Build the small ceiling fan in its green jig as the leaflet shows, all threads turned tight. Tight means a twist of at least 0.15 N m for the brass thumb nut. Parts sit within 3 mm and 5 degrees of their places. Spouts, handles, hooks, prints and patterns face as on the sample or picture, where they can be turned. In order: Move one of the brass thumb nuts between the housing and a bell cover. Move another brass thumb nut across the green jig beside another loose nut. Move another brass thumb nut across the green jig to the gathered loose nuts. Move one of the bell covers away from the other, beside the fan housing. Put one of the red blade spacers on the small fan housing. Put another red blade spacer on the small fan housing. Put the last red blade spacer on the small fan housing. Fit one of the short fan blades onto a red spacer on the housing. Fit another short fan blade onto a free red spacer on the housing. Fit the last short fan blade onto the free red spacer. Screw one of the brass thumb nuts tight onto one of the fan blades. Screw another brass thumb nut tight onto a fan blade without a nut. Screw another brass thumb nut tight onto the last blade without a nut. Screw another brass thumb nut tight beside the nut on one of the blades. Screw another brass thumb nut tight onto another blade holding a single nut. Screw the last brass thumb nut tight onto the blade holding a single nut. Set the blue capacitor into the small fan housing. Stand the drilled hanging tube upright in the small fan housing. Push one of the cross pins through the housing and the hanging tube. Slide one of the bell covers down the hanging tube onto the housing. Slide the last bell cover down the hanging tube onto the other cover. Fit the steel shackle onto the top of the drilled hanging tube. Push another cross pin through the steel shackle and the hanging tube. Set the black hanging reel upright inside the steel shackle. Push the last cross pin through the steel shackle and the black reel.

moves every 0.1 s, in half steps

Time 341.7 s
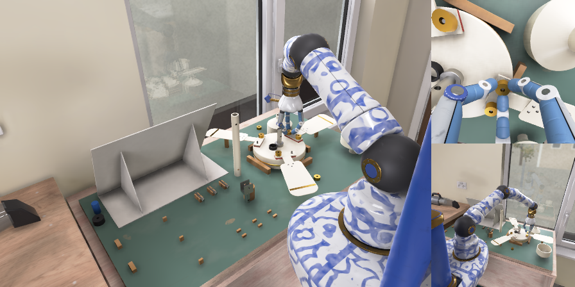C531 R559658527500600501587500550017t500482647i514508646m486508647e553562453

Rt500519491i481489487m521489486
Rt500519490i481489487m521489486
hold
Ri481489488
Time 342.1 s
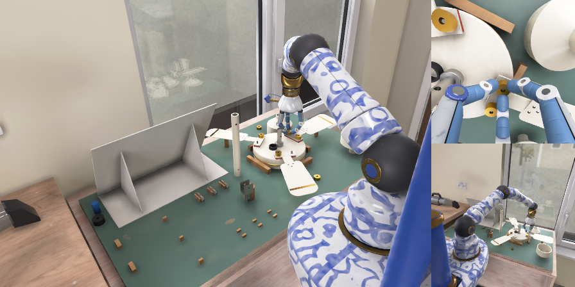C531 R559658527500600501587500549015t500484646i513507645m487507646e553562453

hold
Rt500515493i485491491m517491490
Rt500506498i494496497m507496497
Rt500499500i501500500m499500500
Ri501501500m499501500
